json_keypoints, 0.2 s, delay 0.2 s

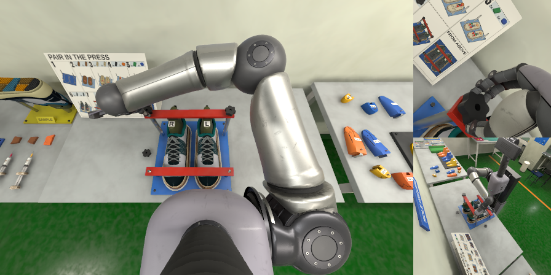R 404 218 1025, 0 1 -100, 100 6 0, 25, tips 4 20 103, 22 57 105, 5 59 104, -9 36 47. Base. Head 0 66. Camera 110 0 1442, 41 0 -91, 0 -100 0
{"arm": {"points": [404.0, 217.0, 1145.1, 381.9, 216.3, 1025.0, 427.1, 219.1, 1025.2], "thumb": [4.2, 20.4, 103.3], "index": [21.9, 57.3, 105.3], "middle": [4.9, 59.3, 104.5], "ring": [-8.7, 36.4, 46.5]}, "base": [0.0, 0.0, 0.000], "head": [0.000, 1.151]}

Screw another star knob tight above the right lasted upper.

{"arm": {"points": [404.8, 217.1, 1146.6, 380.4, 216.3, 1026.5, 429.6, 218.8, 1026.7], "thumb": [2.9, 17.6, 103.4], "index": [23.7, 59.6, 105.5], "middle": [5.2, 62.7, 104.9], "ring": [-8.6, 36.4, 46.5]}, "base": [0.1, -0.1, 0.000], "head": [0.002, 1.150]}
